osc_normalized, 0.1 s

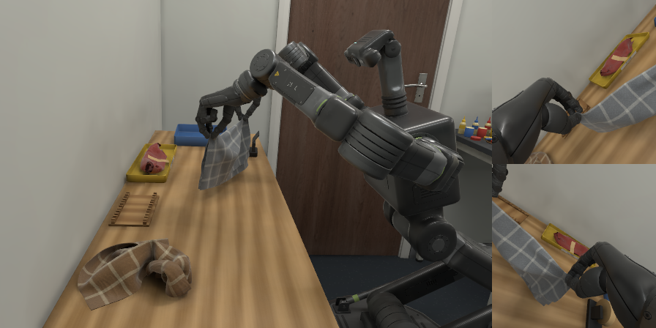R 520 -116 989, 14 -1 -99, 98 -13 14, 0, tips 19 41 123, 18 54 126, 7 47 122, -10 43 56, -22 42 51. L 617 99 988, 19 -11 -98, -89 40 -22, 0, tips 14 -40 123, 23 -52 126, 6 -52 124, -10 -43 56, -22 -42 51. Base. Camera 627 1052 1231, -10 -94 -32, -99 9 6

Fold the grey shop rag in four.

[-0.040, 0.032, 0.005, -0.006, -0.002, -0.042, 1.00, 0.000, 0.000, 0.000, 0.000, 0.000, 0.000, 0.000, 0.000, 0.000, 0.000, 0.000, 0.000, 0.000, 0.000, 0.000, 0.040, 0.010, 0.003, 0.009, -0.008, -0.056, 1.00, 0.000, 0.000, 0.000, 0.000, 0.000, 0.000, 0.000, 0.000, 0.000, 0.000, 0.000, 0.000, 0.000, 0.000, 0.000, 0.000, 0.000, 0.000]
